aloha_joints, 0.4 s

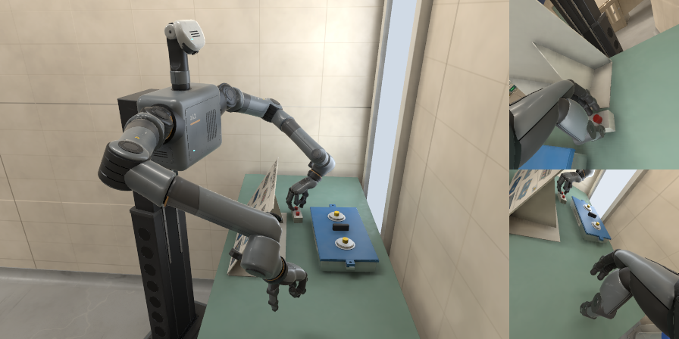R joints 60 82 -81 91 133 -45 -70, 546 -345 139, 0 1 -100, 39 92 1, 58, tips 16 9 123, 27 83 125, 6 84 124, -13 40 66. L joints 29 68 -53 99 110 -79 -109, 389 280 45, -5 -6 -100, 67 74 -8, 30, tips 17 -23 123, 26 -69 125, 6 -70 125, -13 -40 67. Torso joints 800. Base. Camera 759 -1022 810, -36 84 -40, 92 39 -1
[0.498, 1.190, -0.927, 1.727, 1.916, -1.383, -1.905, 0.31, 0.017, -0.023, 0.123, 0.026, -0.069, 0.125, 0.006, -0.070, 0.125, -0.013, -0.040, 0.067, 1.043, 1.436, -1.408, 1.584, 2.317, -0.779, -1.217, 0.60, 0.016, 0.009, 0.123, 0.027, 0.083, 0.125, 0.006, 0.084, 0.124, -0.013, 0.040, 0.066, 0.800, 0.000, 0.000, 0.000]

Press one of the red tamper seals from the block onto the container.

[0.496, 1.184, -0.929, 1.719, 1.911, -1.380, -1.910, 0.17, 0.017, -0.029, 0.123, 0.024, -0.059, 0.125, 0.006, -0.061, 0.125, -0.013, -0.040, 0.066, 1.043, 1.435, -1.408, 1.584, 2.317, -0.779, -1.217, 0.60, 0.016, 0.009, 0.123, 0.027, 0.084, 0.125, 0.006, 0.083, 0.124, -0.013, 0.040, 0.066, 0.800, 0.000, 0.000, 0.000]
